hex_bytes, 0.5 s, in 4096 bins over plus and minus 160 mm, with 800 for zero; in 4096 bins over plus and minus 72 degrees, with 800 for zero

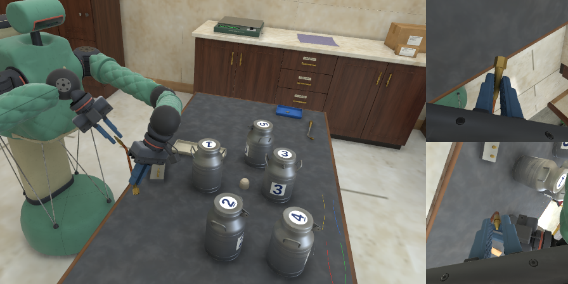R -266 521 815, 62 79 -1, 68 -53 50, 16. L -192 614 726, -41 87 -26, -63 -48 -61, 11. Base. Camera 1563, 4 54 84, 100 -7 0

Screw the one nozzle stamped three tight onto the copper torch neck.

7FA7FF80380080A23ADB88047FC802800800800FFF800800800
